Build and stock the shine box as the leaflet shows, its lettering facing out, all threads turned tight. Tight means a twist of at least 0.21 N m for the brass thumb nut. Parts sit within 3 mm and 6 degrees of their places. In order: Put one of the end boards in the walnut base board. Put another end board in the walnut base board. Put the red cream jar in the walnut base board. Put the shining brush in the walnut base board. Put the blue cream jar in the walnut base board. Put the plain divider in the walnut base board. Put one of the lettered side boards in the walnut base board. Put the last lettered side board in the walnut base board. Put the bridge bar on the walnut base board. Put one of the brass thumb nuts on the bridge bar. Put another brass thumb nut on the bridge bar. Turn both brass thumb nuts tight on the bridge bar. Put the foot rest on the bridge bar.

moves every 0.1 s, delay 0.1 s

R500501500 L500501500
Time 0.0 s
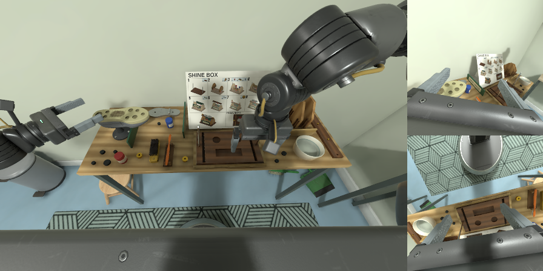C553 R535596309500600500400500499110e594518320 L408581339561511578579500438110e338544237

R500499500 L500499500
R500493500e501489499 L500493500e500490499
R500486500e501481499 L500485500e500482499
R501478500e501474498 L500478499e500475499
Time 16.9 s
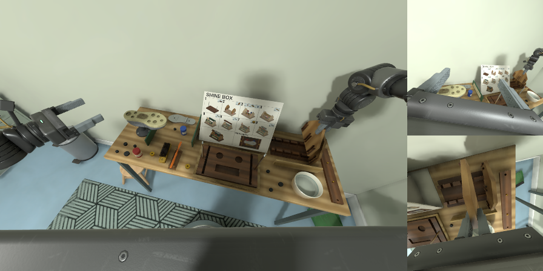C553 R639641358500600500598500478012e632550302 L408581339561511578579500438110e338544237

R463463482500475500500
R455466478500470500500e508469484
R451467476500468500500e503467488
R449468475499467501500e500469491
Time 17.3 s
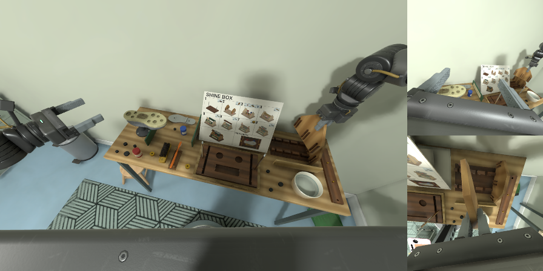C553 R623623351501600501599499515012e637539295 L408581339561511578579500438110e338544237

R449469476499466501500e495468495
R450473478499466501500e491470500
R449477482499466500500e487473505
R448484486499466500500
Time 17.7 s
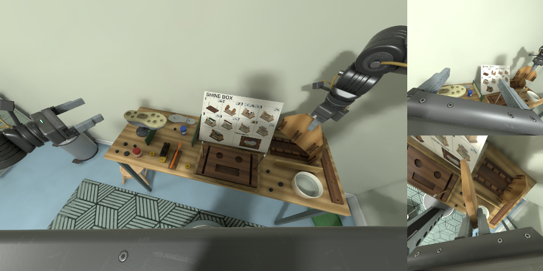C553 R604611342501600500582499557012e636527293 L408581339561511578579500438110e338544237

R446491492500465501500
R445496495500465501500
R446498497499465501500
R446499497499465500500e465487526
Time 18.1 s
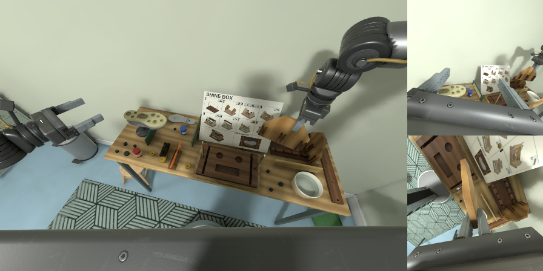C553 R586607339501600501551499586012e628521299 L408581339561511578579500438110e338543237

R446499497500465500500e463486524
R446499497500465501500e463487522
R446499497500465501500e461489521
R447501499500466501500e457491521
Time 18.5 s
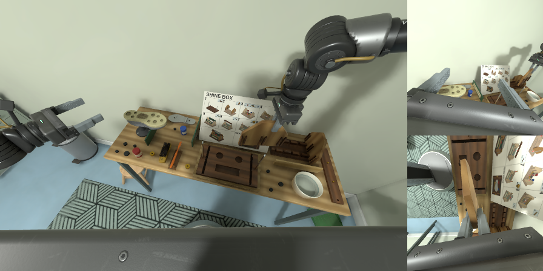C553 R561606338501600500499500600012e613517310 L408581339561511578579500438110e338544237

R447505502500466500500
R447511507500466500500
R447519511500466501500
R447525516500466501500
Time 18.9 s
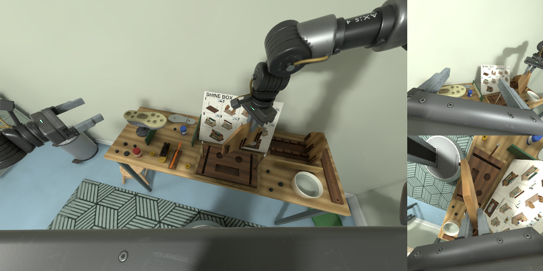C553 R540609339501600500453500588012e595515319 L408581339561511578579500438110e338543237

R447528518500466501500
R448529519500466500500
R448530519500466500500
R452532517500469501500e445517507
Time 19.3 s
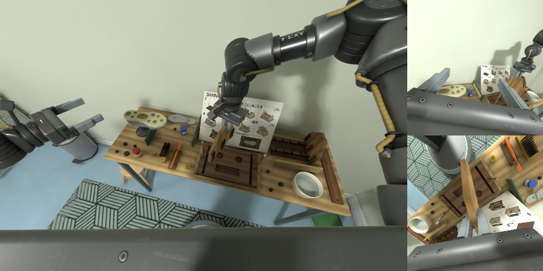C553 R519620347501600500417501556012e573523327 L408581339561511578579500438110e338543237

R459535515500474501500
R471540511501481501500
R484546507501489500500
R494548504500495500500
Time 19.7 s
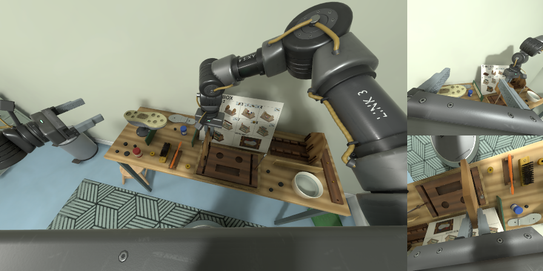C553 R504635352500600500403500526012e553532330 L408581339561511578579500438110e338544237

R499547502
R501538500
R501527500
R501515500
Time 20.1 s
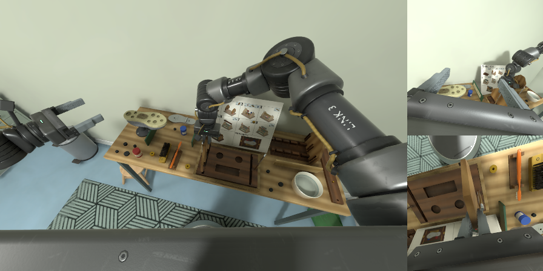C553 R502652353500600500403500524012e547546331 L408581339561511578579500438110e338544237

hold
hold
hold
hold
hold
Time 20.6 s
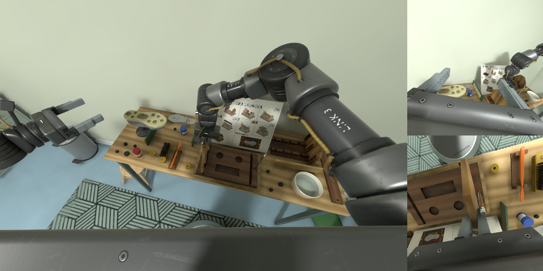C553 R503654353500600500403500524012e547549331 L408581339561511578579500438110e338544237

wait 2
R501501500
R502502500
R502505500500500501500
R502507500
R502508500
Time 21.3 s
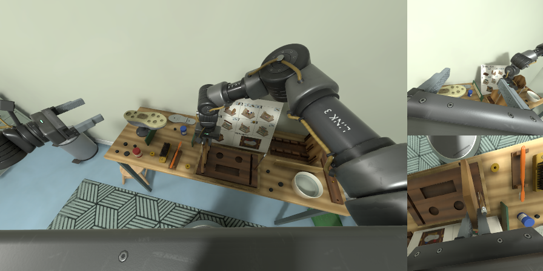C553 R503656353500600500403500524012e548549331 L408581339561511578579500438110e338544237

R501509500501500500500
R500510499
R500510499
R500509500
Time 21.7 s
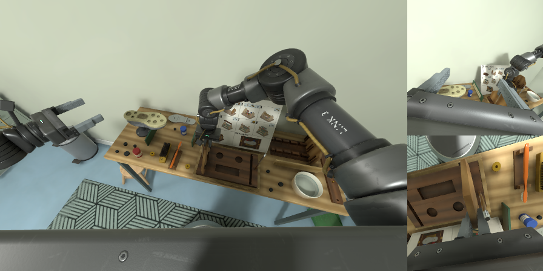C553 R503659353500600501403499524012e548552331 L408581339561511578579500438110e338544237

hold
R500503500
hold
hold
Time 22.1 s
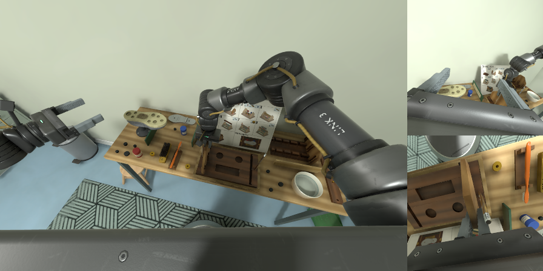C553 R503660353500600501403500524012e547553331 L408581339561511578579500438110e338544237

hold
R500504500500500500518
hold
hold
hold
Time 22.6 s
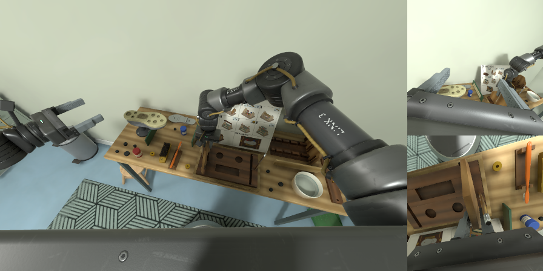C553 R503661353500600501403500524028e547553331 L408581339561511578579500438110e338544237

hold
hold
hold
hold
